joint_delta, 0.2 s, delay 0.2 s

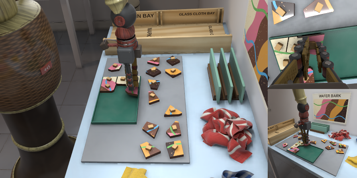R joints -12 29 41 94 0 15 -6, 509 99 64, 0 0 -100, 29 -96 0, 13. Torso joints 372. Camera 970 -654 768, -40 66 -64, 89 45 -9

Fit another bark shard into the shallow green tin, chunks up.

R500503501499497498505498
